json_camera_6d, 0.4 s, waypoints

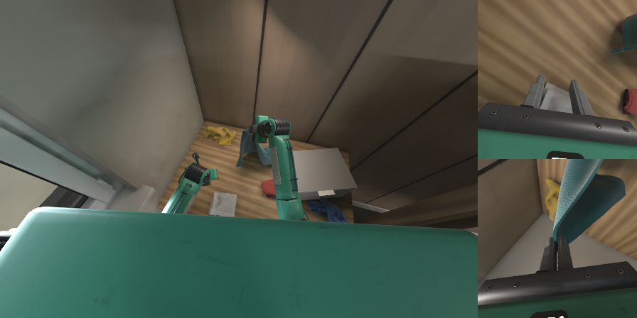R 49 -131 759, -43 -9 90, -4 100 8, 4. L -146 93 816, 7 17 98, 98 -19 -4, 40. Base. Head 3 58. Camera 1702, 0 -53 -85
{"right": {"position": [0.049, -0.131, 0.759], "rotation": [0.904, 0.004, 0.428, -0.042, 0.996, 0.080], "gripper": 0.004}, "left": {"position": [-0.146, 0.093, 0.816], "rotation": [-0.175, -0.968, 0.182, 0.982, -0.186, -0.041], "gripper": 0.040}, "base": [0.000, 0.000, 0.000], "head": [0.052, 1.012]}

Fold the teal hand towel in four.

{"right": {"position": [0.046, -0.148, 0.693], "rotation": [0.830, -0.008, 0.558, -0.101, 0.981, 0.165], "gripper": 0.006}, "left": {"position": [-0.146, 0.093, 0.816], "rotation": [-0.176, -0.968, 0.182, 0.982, -0.186, -0.041], "gripper": 0.040}, "base": [0.000, 0.000, 0.000], "head": [0.050, 1.011]}
